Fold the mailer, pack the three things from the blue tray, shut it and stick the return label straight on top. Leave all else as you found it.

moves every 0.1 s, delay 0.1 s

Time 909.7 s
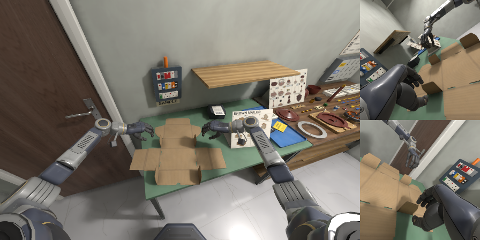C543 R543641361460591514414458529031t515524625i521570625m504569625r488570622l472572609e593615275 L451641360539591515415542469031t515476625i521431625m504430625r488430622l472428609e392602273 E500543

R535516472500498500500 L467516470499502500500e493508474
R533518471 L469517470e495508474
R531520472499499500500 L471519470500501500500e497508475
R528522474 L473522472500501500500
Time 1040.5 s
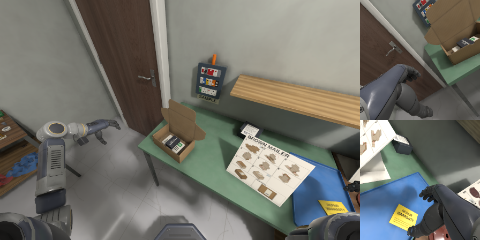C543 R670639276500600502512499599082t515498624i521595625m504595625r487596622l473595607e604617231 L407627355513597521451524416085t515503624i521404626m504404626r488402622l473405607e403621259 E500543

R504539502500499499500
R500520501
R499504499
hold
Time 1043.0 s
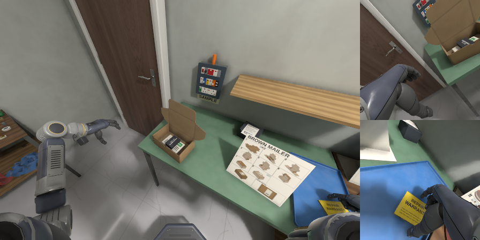C543 R674663276500600501509499600058t515497625i515595625m506544575r490540566l478539560e601620234 L407627355513597521451524416085t515503624i521404626m504404626r488402622l473405607e403621259 E500543

R499504499t500502500i500501500m500500499r500500499l501500500
Rt500501499r500500501
Rt500506499i500498499r500500501l500500501
Rt500511500i499489500m500500501
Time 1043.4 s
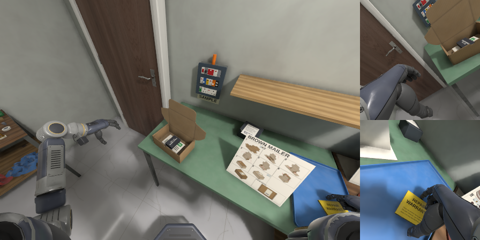C543 R674664276501600501509499600057t515497624i515595626m506544574r490540566l479539559e601620234 L407627355513597521451524416085t515503624i521404626m504404626r488402622l473405607e403621260 E500543

Rt500514500i499488500
Rt500504501i500498501
Rt501508500i501495500m500500498r500500498l500500499
Ri501494500m500500497r500500497l501500497
Rm500500497
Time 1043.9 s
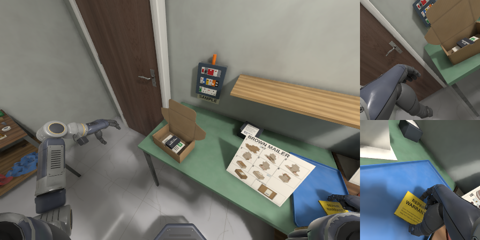C543 R674664276501600501509499600047t515504624i515587626m506544574r490540566l479539559e601620234 L407627355513597521451524416085t515503624i521404626m504404626r488402622l473405607e404621260 E500543

Rt500508500m500500497r500500497l501501497
Ri500493500m500500497r500500497l501500497
R499499499m500500497
R499496499m500500497r500500497l500501498
R500492500
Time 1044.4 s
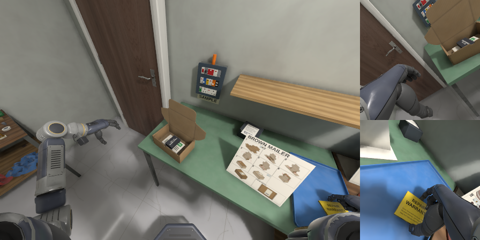C543 R673664276500600501508499600045t514505624i515586625m506544569r490540561l479539555e601620234 L407627355513597521451524416085t515503624i521404626m504404626r488402622l473405607e403621260 E500543

R500487499m500500497r500501498l500501499
R500482499
R500480499
R499487499
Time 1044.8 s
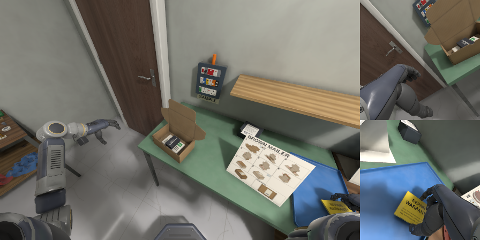C543 R673659276501600501509499600045t515505624i515586625m506544566r490541559l479540553e601619234 L407627355513597521451524416085t515503624i521404626m504404626r488402622l473405607e403621259 E500543

Rr500501499l500501499
hold
hold
R498475497500502500500
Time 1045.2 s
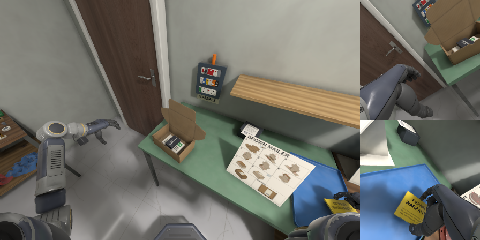C543 R673656276500600501509499600045t515505624i515586625m506544565r490541558l479541553e602619234 L407627355513597521451524416085t515503624i521404626m504404626r488402622l473405607e403621259 E500543

R496452496500505500500
R490445499501508500500
R483448505501509500500
R479450510501509500500e500500501
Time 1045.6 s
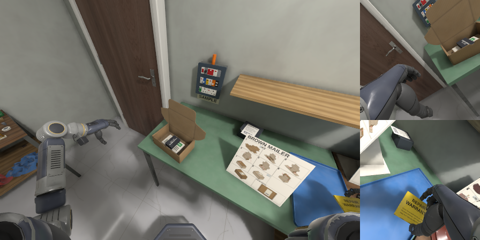C543 R671640276501600502515498599045t514505624i515586625m506544565r490542558l478541552e602618233 L407627355512597521451524416085t515503624i521404626m504404626r488402622l473405607e403621260 E500543

R476452514501509501500e502498502
R474454516501509501500
R473456517500509500500
R469461520501506500500
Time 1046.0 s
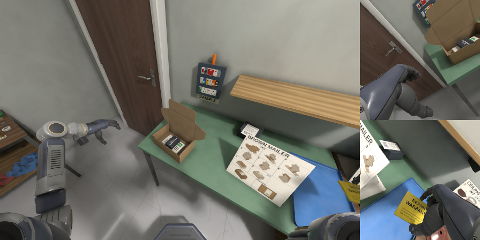C543 R661619282501600503529497596045t514505624i515586625m506544565r490542558l478541552e603618235 L407627355512597521451524416085t515503624i521404626m504404626r488402622l473405607e403621259 E500543

R464467524
R460476527501499501500
R457483529501496500500e500500513
R455489529501495500500e499500505
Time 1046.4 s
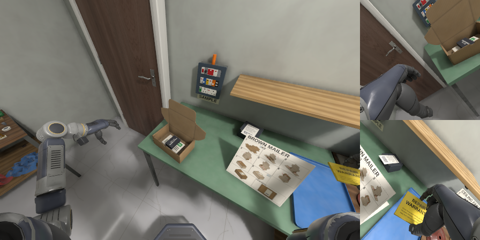C543 R646605293502600504534496594045t514505624i515586625m506544565r490542558l478541552e604617241 L407627355513597521451524416085t515503624i521404626m504404626r488402622l473405607e403621259 E500543

R454492528501495500500e501499500
R452495527e503497496
R452497526e505496499
R451499525e506494502
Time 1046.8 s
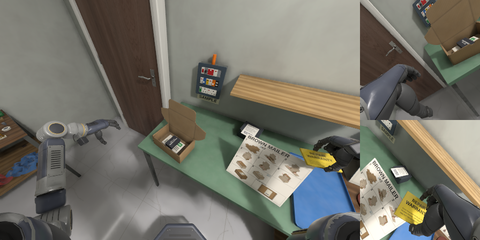C543 R626601306503600505528495596045t514505624i515586625m506544565r490542558l478541552e605616241 L407627355513597521451524416085t515503624i521404626m504404626r488402622l473405607e403621259 E500543

R451500525e508491505
R451500524e513485507
R451500523e515482513
R450500522e515479519
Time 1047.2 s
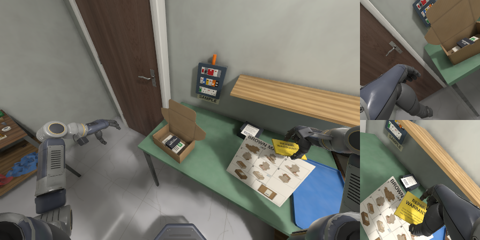C543 R605601317503600505528495596045t514505624i515586625m506544565r490542558l478541552e609612243 L407628355513597521451524416085t515503624i521404626m504404626r488402622l473405607e404621259 E500543

R449501521e510480527
R448503517500502501500e510477531
R447506512500504501500e510470533
R447508504500507501500e508464537
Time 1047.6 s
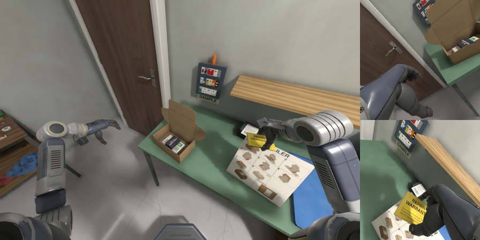C543 R582602326502600504529495596045t514505624i515586625m506544565r490542558l478541552e614602254 L407627354513597521451524416085t515503624i521404626m504404626r488402622l473405607e403621259 E500543

R446510499500509501500e502461545
R446512496500509501500e493462551
R447513495499509501500e481462556
R447513494499510502500e470463558
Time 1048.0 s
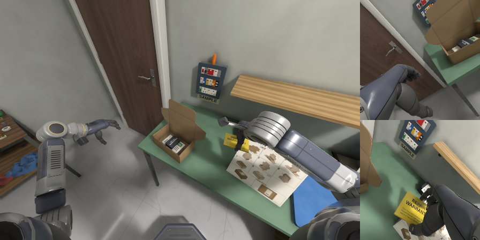C543 R559607327502600504540496592045t514505624i515586625m506544565r490542558l478541552e615586274 L407627354513597521451524416085t515503624i521404626m504404626r488402622l473405607e403621259 E500543

R447512494499510502500e458464557
R447513497499510501500e448467553
R447513500499509501500e443471545
R449515508500508501500e443473536
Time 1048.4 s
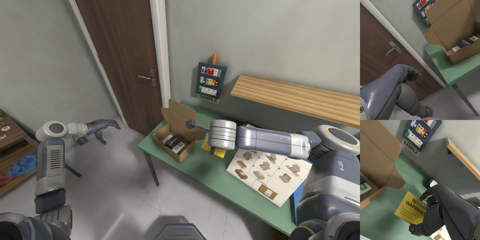C543 R536613326502600502553497585045t514505624i515586625m506544565r490542558l478541552e598570298 L407627354513597521451524416085t515503624i521404626m504404626r488402622l473405607e403621259 E500543

R453516518500506501500e447472525
R459517528499504501500e453476517 Le500500501
R464516535500503501500e460490512
R467516538500502501500e464503509
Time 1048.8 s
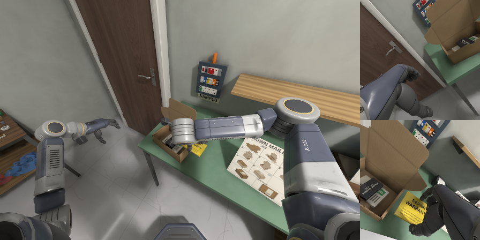C543 R515619333502600501561498579045t514505624i515586625m506544565r490542558l478541552e575557311 L407626354513597521451524416085t515503624i521404626m504404626r488402622l473405607e404621259 E500543

R468518539500502501500e464513507
R468518540500502501500e462515505
R468519539500502501500e460516502 Le500498501
R469524535e460523499
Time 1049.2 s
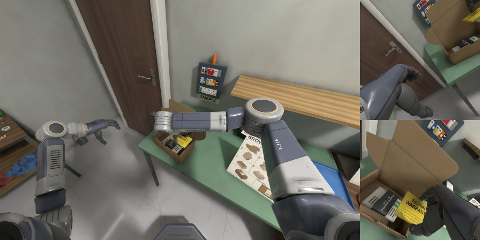C543 R502627349501600500564499577045t514505624i515586625m506544565r490542558l478541552e557561314 L407627354513597521451524416085t515503624i521404626m504404626r488402622l473405607e404621259 E500543

R472527529
R484519516
R496507504
hold
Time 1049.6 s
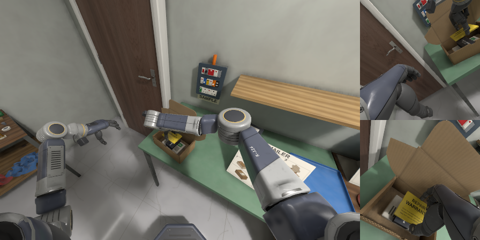C543 R489638363501600500565500576045t515505624i515586625m506544565r490542558l478541552e542570313 L407628354513597521451524416085t515503624i521404626m504404626r488402622l473405607e404622259 E500543

hold
R502500499501500500500
hold
R502507500
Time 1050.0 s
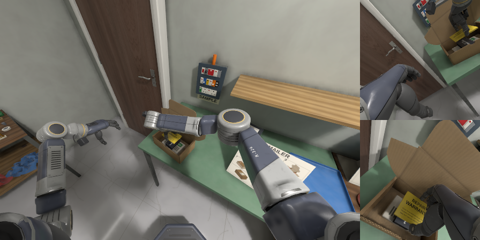C543 R488638364501600501565499576045t514505624i515586625m506544565r490542558l478541552e542570313 L407628354513597521451524416085t515503624i521404626m504404626r488402622l473405607e404622259 E500543

R503521502
R504529503
R503527501
R502520499
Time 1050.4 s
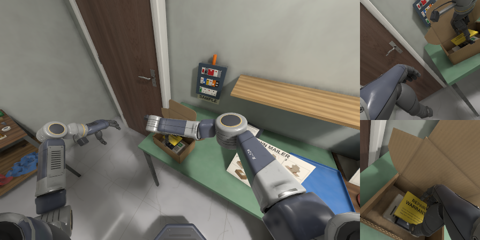C543 R489646365501600501565499576045t514505624i515586625m506544565r490542558l478541552e541575312 L407628354513597521451524416085t515503624i521404626m504404626r488402622l473405607e404622259 E500543

R501513499
R500507499
hold
hold
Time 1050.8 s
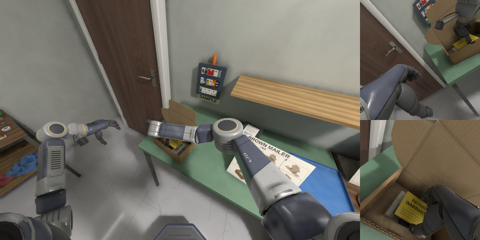C543 R489653365501600501565499576045t514505624i515586625m506544565r490542558l478541552e540579311 L407628354513597521451524416085t515503624i521404626m504404626r488402622l473405607e404622259 E500543

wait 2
Rt501506500i501495500
Rt500502500i500498500
Rt500499500i500501500
Rt500498500i500502500
Rt500496500i500503500
Rt500495500i500504500
Rt500495500i500506500m500500504r500499503l500498502
Rm500500506r500498503l500498503
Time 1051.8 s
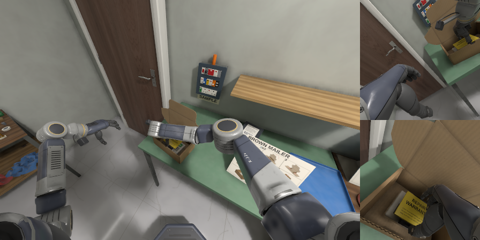C543 R489653365501600501565499576052t515500624i515590625m506544565r490542558l478541552e540579311 L407628354513597521451524416085t515503624i521404626m504404626r488402622l473405607e404622259 E500543

Rm500500506r500499506l500499502
Rm500500505l500500502
R501497499
R501481498m500500502r500500502l500500502e502488503
